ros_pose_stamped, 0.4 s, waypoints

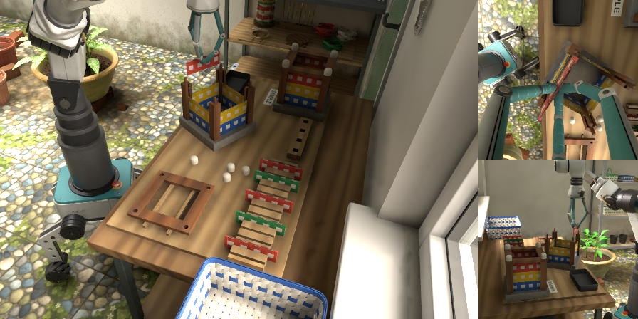R 440 -186 996, 0 3 -100, 51 -86 -3, 0, tips 0 -9 199, 5 3 199, -4 3 199. Base. Camera 330 -1150 1481, 17 73 -67, 98 -19 5
pose: {position: {x: 0.4404, y: -0.1863, z: 0.9962}, orientation: {x: -0.964, y: -0.264, z: -0.003, w: 0.014}}
gripper: {position: 0.0002}
thumb: {thumb_x: 0.0000, thumb_y: -0.0090, thumb_z: 0.1986}
index: {index_x: 0.0047, index_y: 0.0031, index_z: 0.1985}
middle: {middle_x: -0.0038, middle_y: 0.0030, middle_z: 0.1989}
base: {forward: 0.0000, left: 0.0000, turn_left: 0.000}

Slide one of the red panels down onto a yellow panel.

pose: {position: {x: 0.4407, y: -0.1861, z: 0.9847}, orientation: {x: -0.964, y: -0.264, z: -0.004, w: 0.014}}
gripper: {position: 0.0066}
thumb: {thumb_x: 0.0000, thumb_y: 0.0037, thumb_z: 0.1941}
index: {index_x: -0.0102, index_y: -0.0064, index_z: 0.1918}
middle: {middle_x: 0.0116, middle_y: -0.0068, middle_z: 0.1913}
base: {forward: 0.0000, left: 0.0001, turn_left: 0.000}
